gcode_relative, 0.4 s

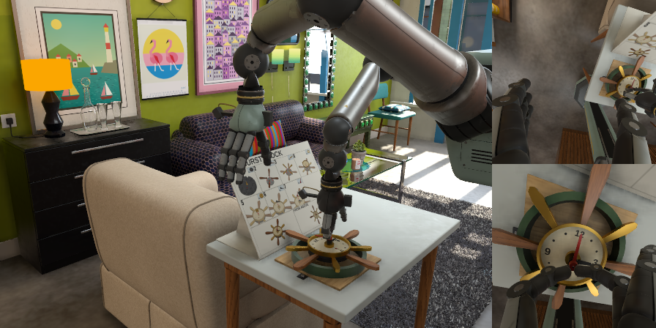R 426 62 83, 0 -5 -100, 29 -96 5, 3, tips 0 -13 128, 23 100 131, 0 8 130, -23 101 130. L 478 365 350, 0 0 -100, 9 -100 0, 126, tips 0 76 145, 23 -74 147, 0 -74 147, -23 -74 147. Base. Camera -109 1091 640, 61 -74 -29, -77 -64 1

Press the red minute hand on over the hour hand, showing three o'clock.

T1 G91 G1 X0.2 Y0.3 Z-2.3 A0.0 B0.0 C0.0 S4.1
T1 M100 (thumb) 0.0 1.2 1.6
T1 M100 (index) 0.0 -1.3 1.9
T1 M100 (middle) 0.0 2.0 1.0
